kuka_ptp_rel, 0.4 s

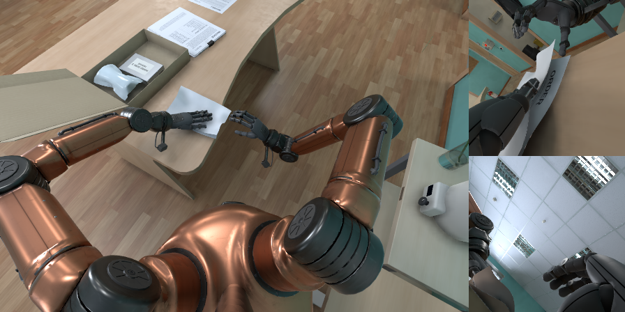R joints 49 77 14 98 -103 -86 -4, 452 -132 772, 58 79 -21, 13 17 98, 66, tips 12 0 104, 17 79 106, 4 79 105, -10 79 102. L joints 42 80 55 98 -67 26 -39, 501 19 723, 7 -19 -98, -28 94 -20, 25, tips 46 -87 62, 23 -121 81, 4 -129 85, -15 -122 82. Torso joints 32. Camera 40 -16 1400, 43 -12 -90, -26 -97 0

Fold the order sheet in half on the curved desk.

R: PTP_REL {A1 -3.69, A2 -3.32, A3 -1.91, A4 -1.22, A5 -0.61, A6 4.47, A7 5.42}
R: GRIP(66.1)
L: PTP_REL {A1 -2.28, A2 -3.22, A3 -4.29, A4 3.54, A5 -4.02, A6 -6.39, A7 8.88}
L: GRIP(9.8)
L: SET_index({index_x 0.1, index_y -0.1, index_z -1.1})
L: SET_middle({middle_x -1.1, middle_y 0.4, middle_z 1.1})
L: SET_ring({ring_x -0.2, ring_y 0.5, ring_z 1.0})
